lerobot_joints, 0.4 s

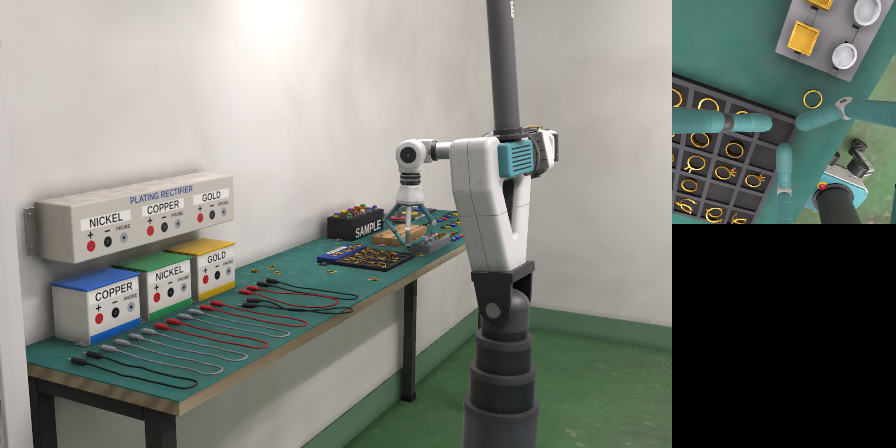R joints 81 81 -79 98 -93 86 21, 478 -446 13, 0 0 -100, -100 7 0, 25, tips 0 -19 167, 17 9 167, -16 10 168. Torso joints 262. Base. Camera -594 1526 542, 55 -81 -19, -83 -56 0
{"j1.pos": 81.3, "j2.pos": 80.7, "j3.pos": -78.7, "j4.pos": 97.9, "j5.pos": -93.5, "j6.pos": 86.5, "j7.pos": 21.2, "grip.pos": 15, "thumb_x.pos": 0.0, "thumb_y.pos": -19.0, "thumb_z.pos": 167.0, "index_x.pos": 16.8, "index_y.pos": 9.3, "index_z.pos": 167.4, "middle_x.pos": -16.5, "middle_y.pos": 9.8, "middle_z.pos": 167.7, "t1.pos": 262.3, "forward.pos": 0.0, "left.pos": 0.0, "turn_left.pos": 0.0}

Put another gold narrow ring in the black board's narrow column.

{"j1.pos": 79.9, "j2.pos": 85.0, "j3.pos": -78.6, "j4.pos": 97.7, "j5.pos": -92.6, "j6.pos": 84.8, "j7.pos": 21.3, "grip.pos": 15, "thumb_x.pos": 0.0, "thumb_y.pos": -19.0, "thumb_z.pos": 166.9, "index_x.pos": 16.3, "index_y.pos": 8.9, "index_z.pos": 167.2, "middle_x.pos": -16.9, "middle_y.pos": 9.4, "middle_z.pos": 167.6, "t1.pos": 262.3, "forward.pos": -0.1, "left.pos": -0.1, "turn_left.pos": 0.0}
